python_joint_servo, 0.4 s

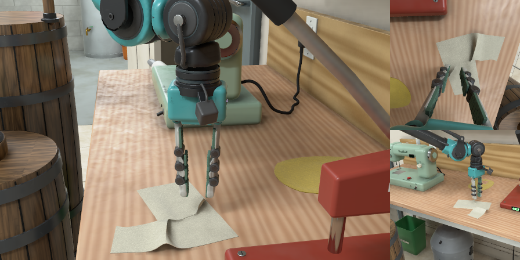R joints -47 31 121 0 90 61, 663 454 62, 0 0 -100, -24 -97 0, 27. Camera 1287 344 392, -92 16 -36, 17 99 0
arm.servo_j([-0.827, 0.546, 2.109, 0.004, 1.572, 1.068])
arm.gripper.move(0.027)

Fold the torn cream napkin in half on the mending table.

arm.servo_j([-0.767, 0.511, 2.116, 0.001, 1.570, 0.718])
